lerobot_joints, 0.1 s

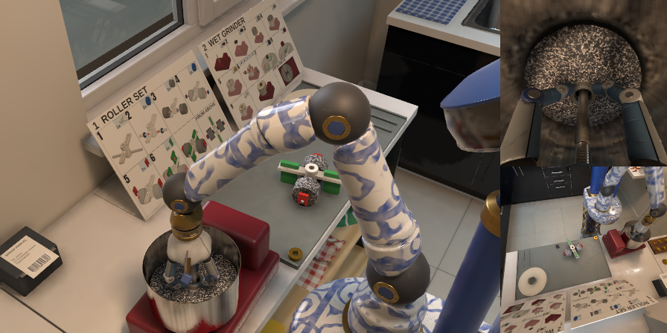R joints 1 21 23 116 -10 47 23, 434 132 999, -2 1 -100, 100 9 -2, 32, tips 0 -24 145, 20 11 146, -21 12 146. Torso joints 588. Base. Camera -41 657 1961, 40 -62 -67, -84 -55 1
{"j1.pos": 0.8, "j2.pos": 20.9, "j3.pos": 23.2, "j4.pos": 115.6, "j5.pos": -9.9, "j6.pos": 46.6, "j7.pos": 23.0, "grip.pos": 22, "thumb_x.pos": 0.0, "thumb_y.pos": -24.1, "thumb_z.pos": 145.3, "index_x.pos": 20.3, "index_y.pos": 11.5, "index_z.pos": 145.6, "middle_x.pos": -21.3, "middle_y.pos": 11.8, "middle_z.pos": 146.1, "t1.pos": 588.2, "forward.pos": 0.0, "left.pos": 0.0, "turn_left.pos": 0.0}

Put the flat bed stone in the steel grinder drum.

{"j1.pos": 1.0, "j2.pos": 20.9, "j3.pos": 23.3, "j4.pos": 115.3, "j5.pos": -9.6, "j6.pos": 47.1, "j7.pos": 22.6, "grip.pos": 12, "thumb_x.pos": 1.0, "thumb_y.pos": 3.1, "thumb_z.pos": 129.9, "index_x.pos": -11.1, "index_y.pos": -10.0, "index_z.pos": 121.5, "middle_x.pos": 8.2, "middle_y.pos": -5.7, "middle_z.pos": 127.0, "t1.pos": 588.6, "forward.pos": 0.1, "left.pos": 0.1, "turn_left.pos": 0.0}
